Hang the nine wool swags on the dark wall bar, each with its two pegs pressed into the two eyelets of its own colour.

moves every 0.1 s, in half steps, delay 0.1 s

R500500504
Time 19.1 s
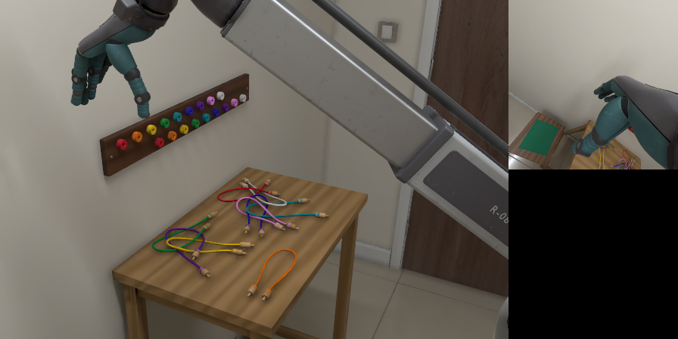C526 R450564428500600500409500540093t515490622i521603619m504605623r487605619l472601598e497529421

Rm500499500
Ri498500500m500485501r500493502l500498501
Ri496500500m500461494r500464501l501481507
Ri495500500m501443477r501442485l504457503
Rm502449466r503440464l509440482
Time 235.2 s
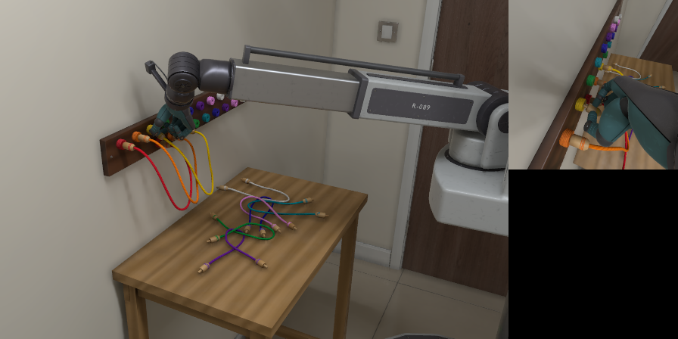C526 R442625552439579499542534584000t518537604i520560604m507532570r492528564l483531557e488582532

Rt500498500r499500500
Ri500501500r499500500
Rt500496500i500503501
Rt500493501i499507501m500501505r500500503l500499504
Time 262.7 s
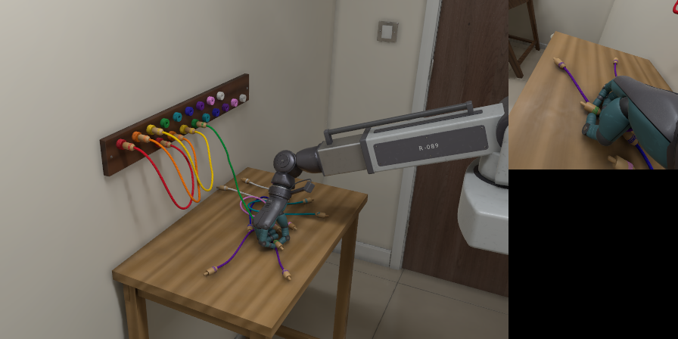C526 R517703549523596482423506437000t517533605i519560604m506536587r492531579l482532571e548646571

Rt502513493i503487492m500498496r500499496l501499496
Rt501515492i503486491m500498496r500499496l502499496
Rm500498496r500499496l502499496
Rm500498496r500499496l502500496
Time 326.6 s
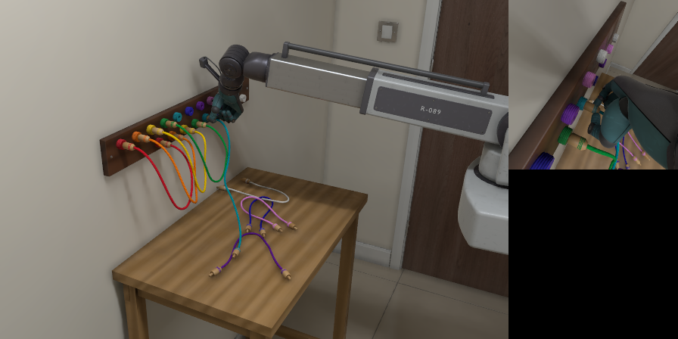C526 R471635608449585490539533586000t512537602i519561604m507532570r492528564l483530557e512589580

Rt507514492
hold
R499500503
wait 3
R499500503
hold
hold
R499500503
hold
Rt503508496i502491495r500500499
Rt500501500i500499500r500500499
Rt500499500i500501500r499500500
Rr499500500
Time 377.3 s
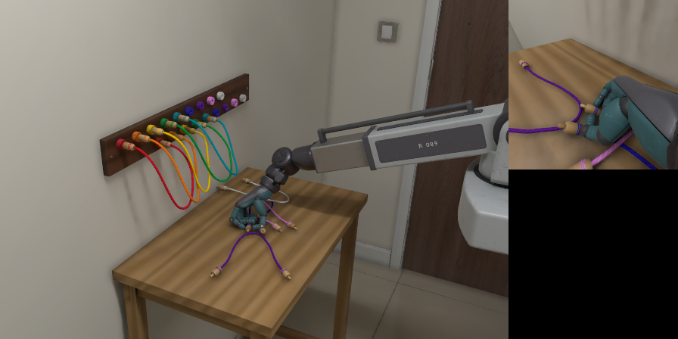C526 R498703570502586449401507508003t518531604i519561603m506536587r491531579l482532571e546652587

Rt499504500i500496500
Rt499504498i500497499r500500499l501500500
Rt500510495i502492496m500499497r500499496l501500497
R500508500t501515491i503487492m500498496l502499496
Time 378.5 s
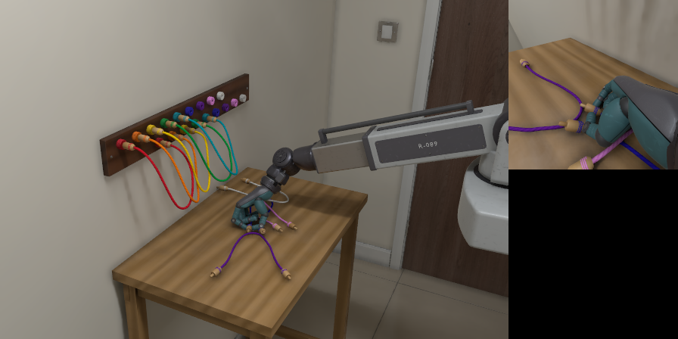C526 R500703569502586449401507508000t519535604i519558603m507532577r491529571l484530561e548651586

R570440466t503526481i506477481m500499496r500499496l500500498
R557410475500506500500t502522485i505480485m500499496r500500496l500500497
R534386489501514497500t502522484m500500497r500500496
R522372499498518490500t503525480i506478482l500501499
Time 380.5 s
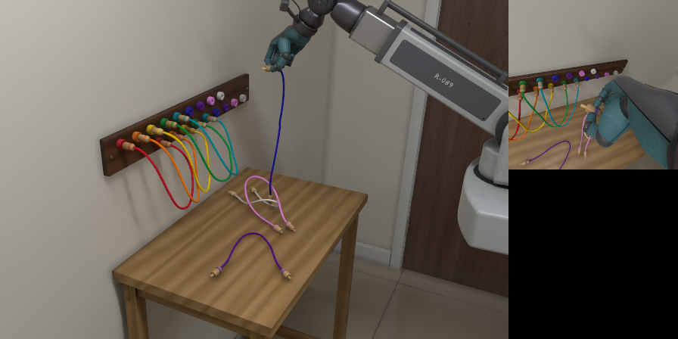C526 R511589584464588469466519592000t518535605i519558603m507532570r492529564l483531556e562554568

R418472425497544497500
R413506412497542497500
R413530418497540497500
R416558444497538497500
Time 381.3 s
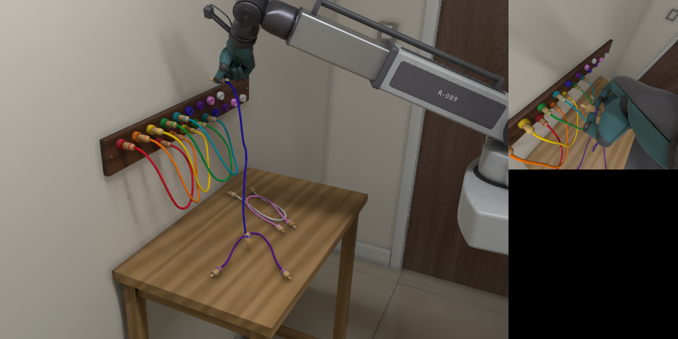C526 R479597565455589489524524594000t518535605i519558603m507532570r492529564l483531556e521557542

R513594593496528500500
R519588597497520499500
R521582600
R520576603500504500500
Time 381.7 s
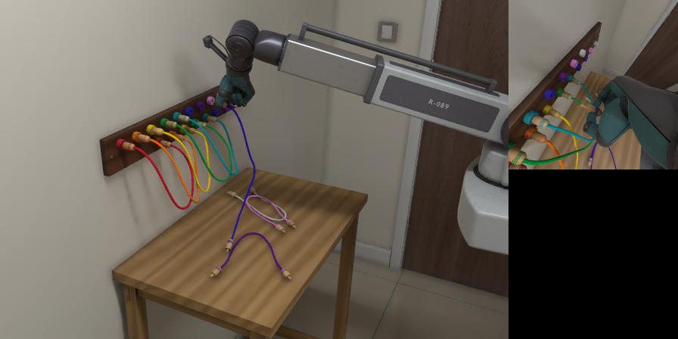C526 R480617583454589496542526587000t518535605i519558603m507532570r492529564l483531556e519574556

R515568603
R510556596
R505542585
R501530572
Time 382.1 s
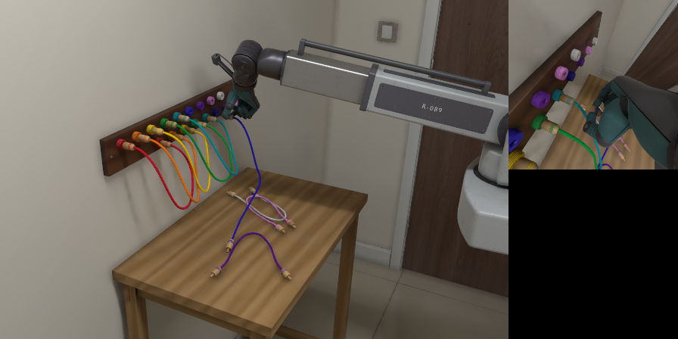C526 R483632604453588496544527586000t518535605i519558603m507532570r492529564l483531556e521586573

R499522562
R497514547t504527477i507476479
R495508533t503524481i505478483m500500499r500500498l501500500
R497502519t502520485i504481487m500499498r500499497l501500499
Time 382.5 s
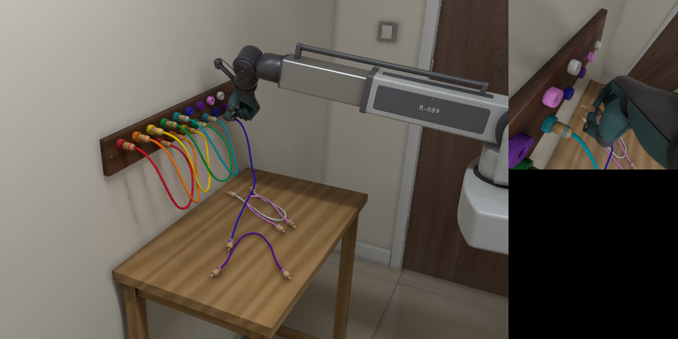C526 R483637618454589496544527586000t518535605i519558603m507532570r492529564l483531556e520591586

Rt501516489i503485491
Rt501515490i503486491r500500498
Ri503485490m500501501l500500502
hold
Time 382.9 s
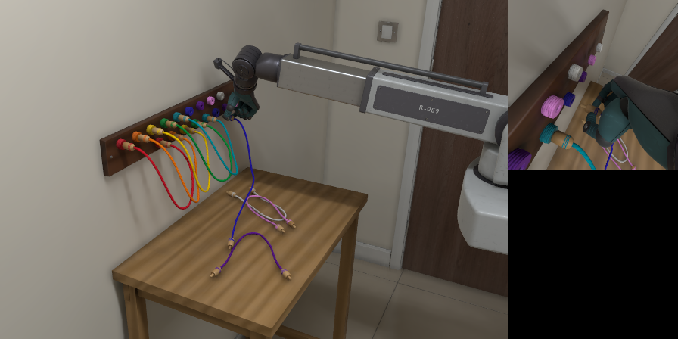C526 R483637619454589497544526586000t518535606i519559604m507531568r492528562l483531554e520591586

hold
hold
R491492504499502498500
R482486508501504497500r500501500
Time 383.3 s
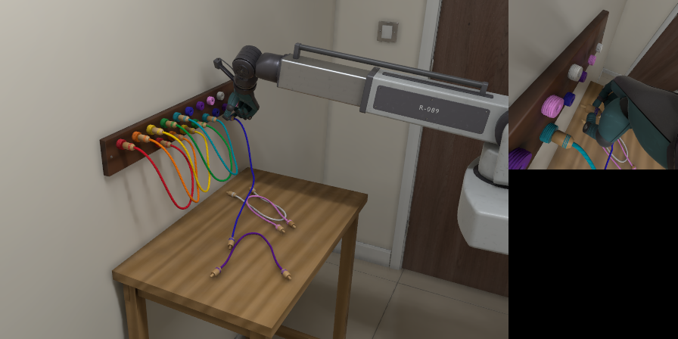C526 R483637619454589497544526586000t518534606i519558604m507532569r492528563l483531555e520591586

R482488508501504497500
R488496508
R491500509
R490502507
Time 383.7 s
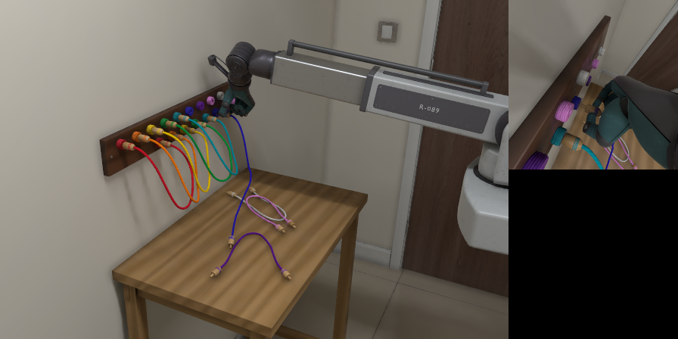C526 R480635620455589498546525585000t518534606i519558604m507532569r492529563l483531556e515589587

R492500506
R493500503t502517488i504484489m500500501l501500501
Rt502520486i504482486
Rt503522484i505480484
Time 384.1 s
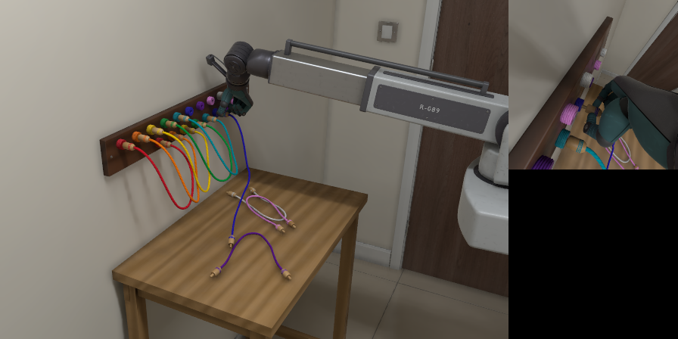C526 R479635621455589498546525585000t517535605i519558604m507532569r492529563l483531556e515589588

Rt504525481i506478481r499500499
Rt505527478i506476479
Rt505531474i507474475
R494504505t505531472i507473473
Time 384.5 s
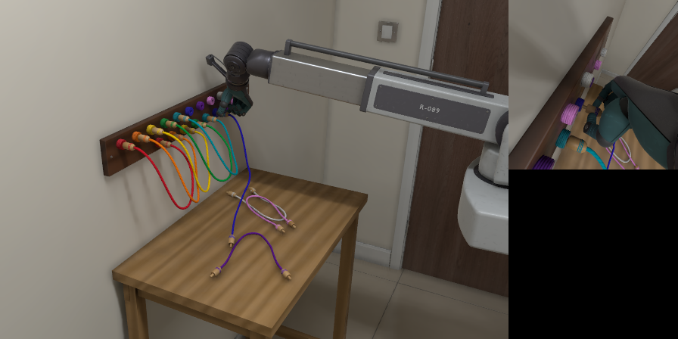C526 R479635621455589498546525585000t517535605i519558603m507532570r492529563l483531556e514589588

R490506507498500501500t506531472
R493502508
R493498508
R494496505
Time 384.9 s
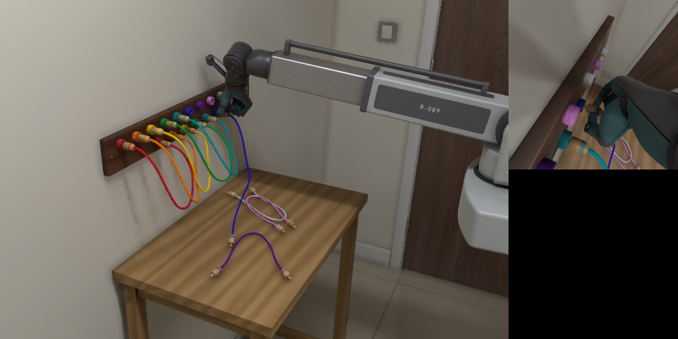C526 R478635621454589498546526585000t516536604i519559602m507532570r492529564l483531556e514589589

R493496503
R491500500
R489504500
R490504502
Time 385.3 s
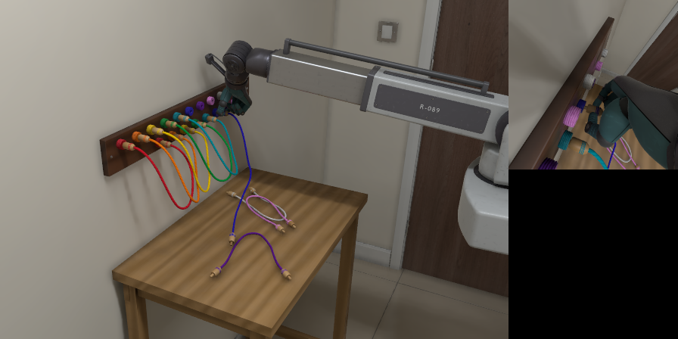C526 R478635621454589498546526585000t516536604i519559602m507532570r492529564l483531556e514588589

R490502507
hold
hold
hold
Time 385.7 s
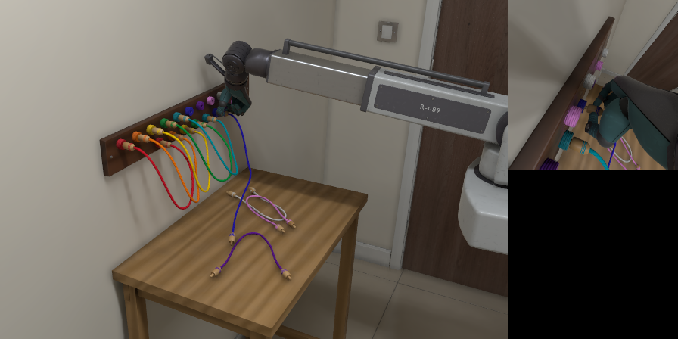C526 R478635622454589498546526585000t516537604i519559602m507532570r492529564l483531556e513589589

R484502507500498500500
R478502510
R476504511t509529474
R484502507t507529474i507472474
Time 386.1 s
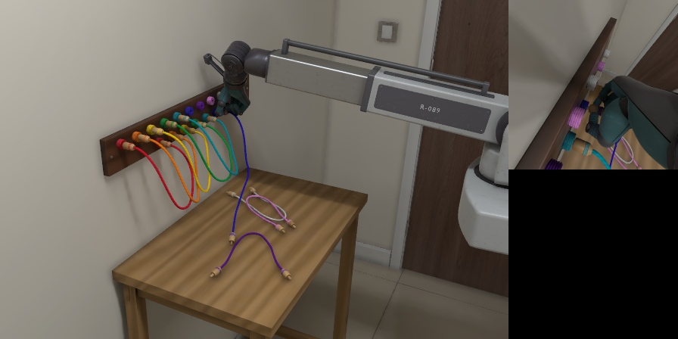C526 R476635622454589498546526585000t515537604i519559602m507532570r492529564l483531556e512589589

hold
R492502506
hold
hold
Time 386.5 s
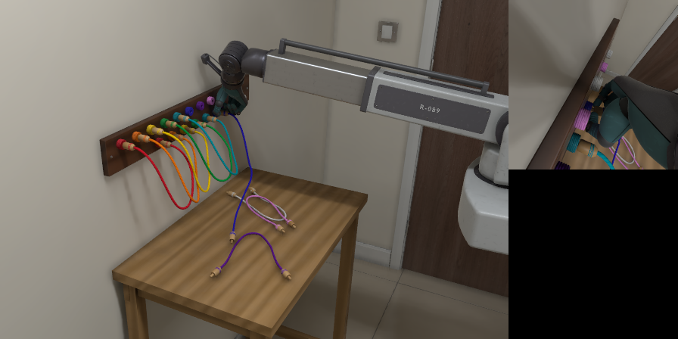C526 R475635623454589497546526585000t515537604i519559602m507532570r492529564l483531556e511589590

hold
hold
hold
hold
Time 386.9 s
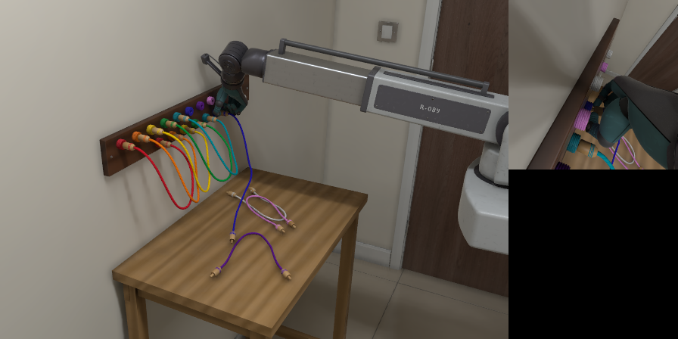C526 R475635623454589498546526585000t515537604i519559602m507532570r492529564l483531556e511589590

hold
hold
hold
hold
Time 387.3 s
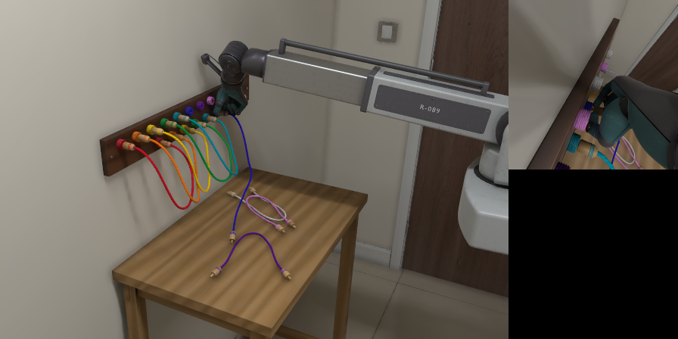C526 R475635623454589498546526585000t514537604i519559602m507532570r492529564l483531556e511589590

hold
hold
hold
Rt508529473i507472476
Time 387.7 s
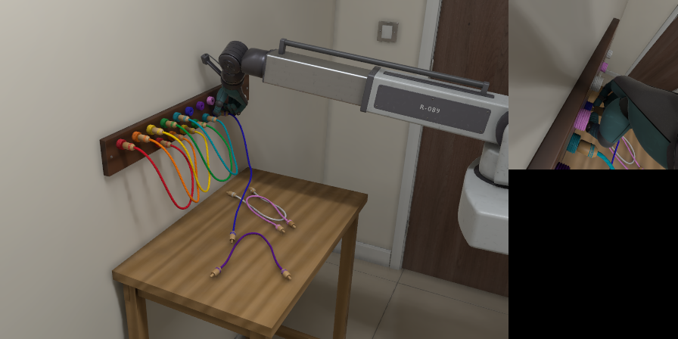C526 R475635623454589498546526585000t514537604i519559602m507532570r492529564l483531556e511589590

hold
hold
hold
hold
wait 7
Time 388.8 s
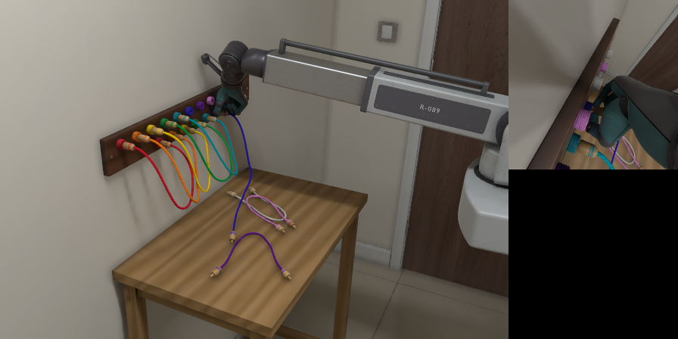C526 R475635623454589498546526585000t514537604i519559602m507532570r492529564l483531556e511589590

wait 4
R493502503
R495502502t507524480i505477484l500500501
Rt503509495i502491496r500500499l500500501
Rt500499500i500501500r501500500l501500500
R494502501r501500500l501500500
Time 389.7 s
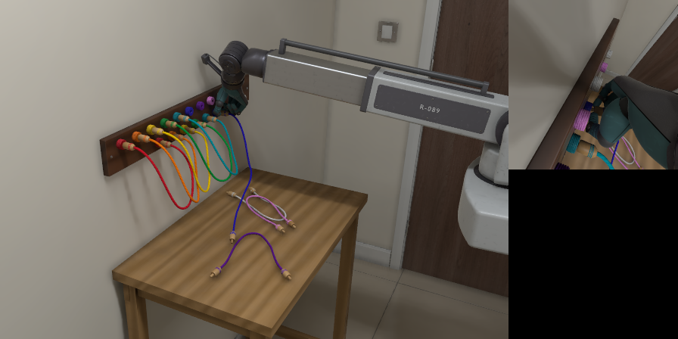C526 R475635623454589498546526585000t515537605i520560602m507532570r492529564l482531556e511589590

Rt498494502i499503500r499500500
Rt499496501i499502501r499500500
Rt500495501i499503501
Rt501492501i499508502m500500504r500500503l500499504
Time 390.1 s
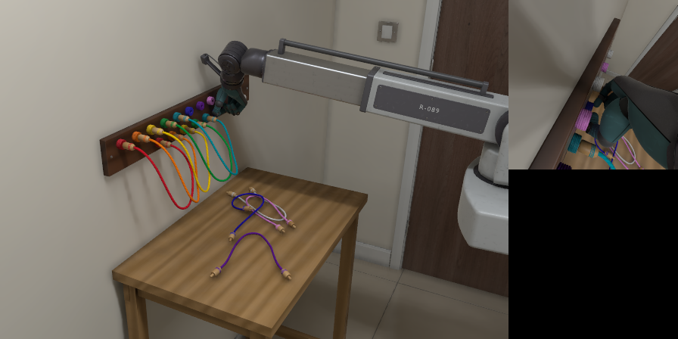C526 R474635623454589497546526585000t514535604i519561602m507532570r492529564l483531556e511589590

Rt501490502i498511503m500501507r500501506l500500508
Rt503491501m500500509l500500506
Rt502497499i499502501m500502510l500501509
Ri500498501m499503509r499501503l500501506
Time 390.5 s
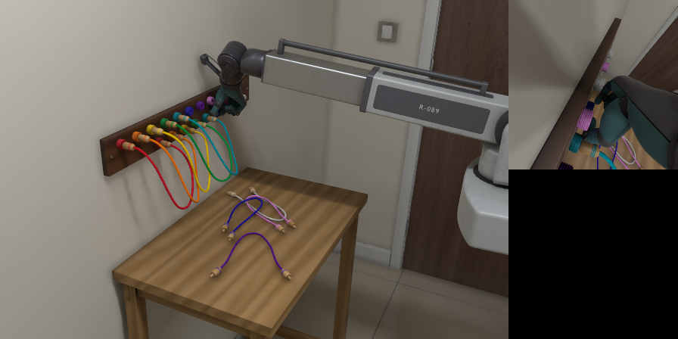C526 R474635623454589497546526585011t515526605i517571605m507533577r492530570l483530562e510589590

R504500500t501501499m499503507r499501503
R520500491m500501503r499501503l500502504
R535500480m500501502r500501503l501501502
R528500483m500501501l501501502
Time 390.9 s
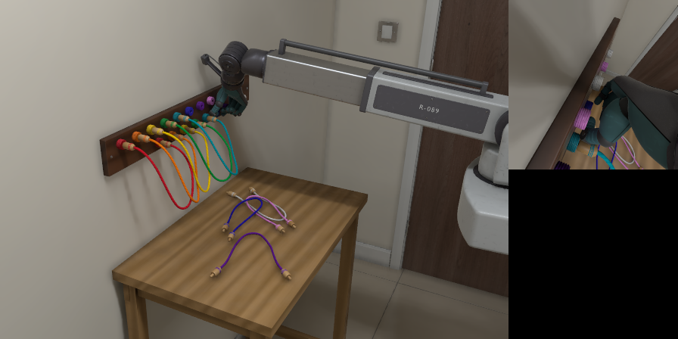C526 R476635622454589497546526585012t517526604i517570606m506535586r491531574l482531568e512589589

R511500495r500500502l501501502
hold
Rr500500501
R501500502
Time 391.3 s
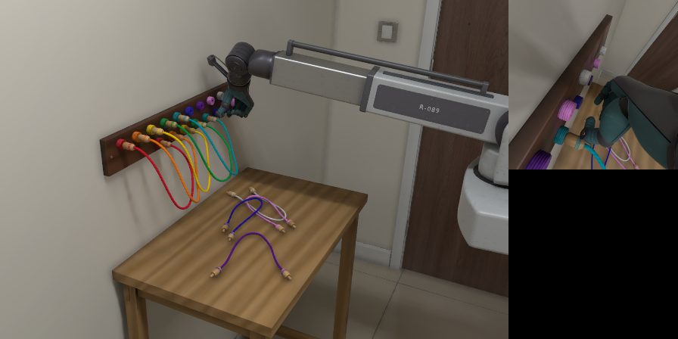C526 R479635620454589497546526585012t517526604i517570606m506536587r492532577l482532570e516589587

hold
hold
R501500502
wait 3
R517490490500496500500
R538484477502490499500
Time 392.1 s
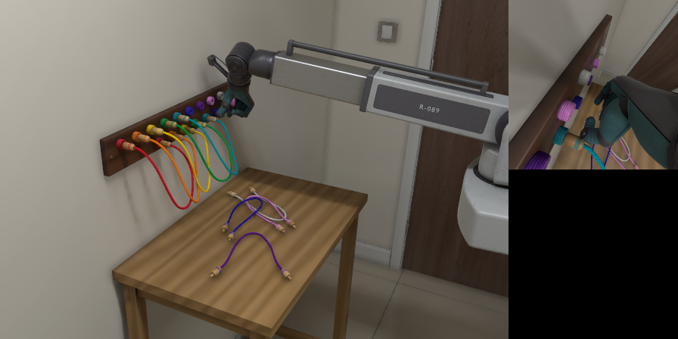C526 R480635620454589497545526585012t517526604i517570606m506536587r492532578l482532570e516589587

R553498461502476499500
R559520452504462498500
R559538450504452500500
R551548453504448500500
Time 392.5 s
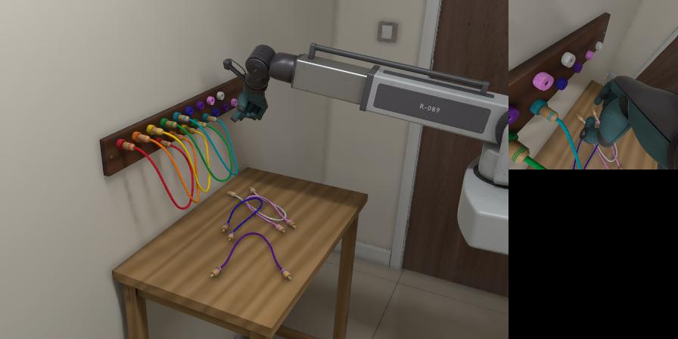C526 R491636611456589490527523593012t517526604i517570606m506536587r492532578l482532570e529589581

R544554456504446500500
R538556459505446502500
R536558462505444502500
R535558465505444502500
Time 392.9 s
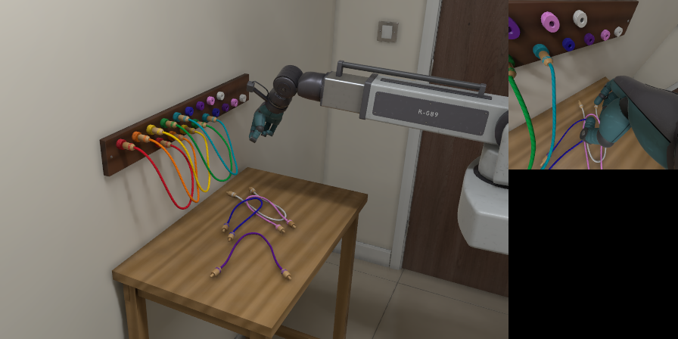C526 R500648601462590478489519597012t517526604i517570606m506536587r492532578l482532570e547600576

R531558466503444503500
R529560467504444505500
R527562468504442505500
R527564468504442505500
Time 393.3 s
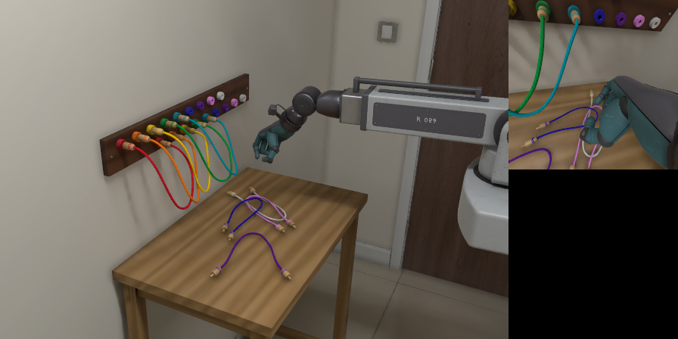C526 R507661593471590467450515586012t517526604i517570606m506536587r492532578l482532570e560611576

R525566467502444504500
R525568467502444504500
R521572469500446504500
R519574470500448504500
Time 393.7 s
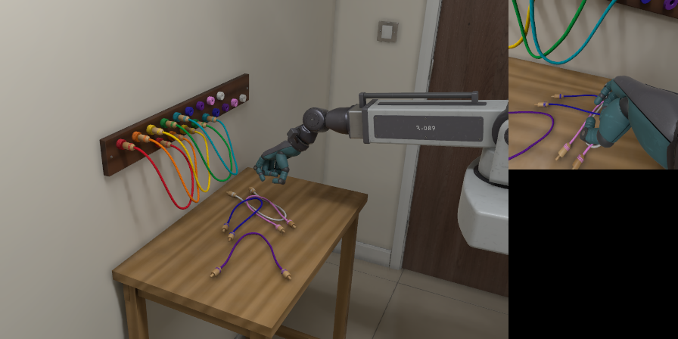C526 R513676585484590459417510555012t517526604i517570606m506536587r492532578l482532570e568626581

R516574473500452504500
R512572477500458504500
R504566485499470503500
R497556493499480503500
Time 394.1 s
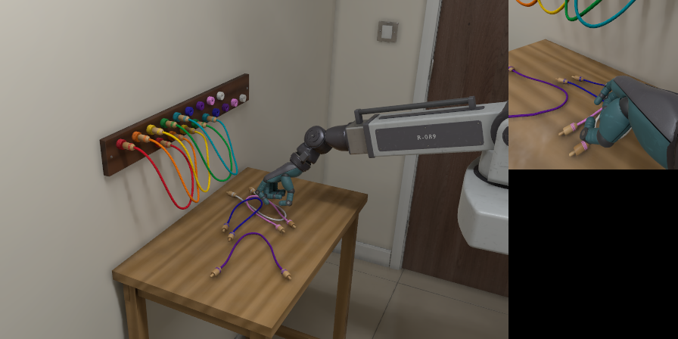C526 R516690580493590457405507530012t517526604i517570606m506536587r492532578l482532570e569636584

R495534498500490500500
hold
hold
hold
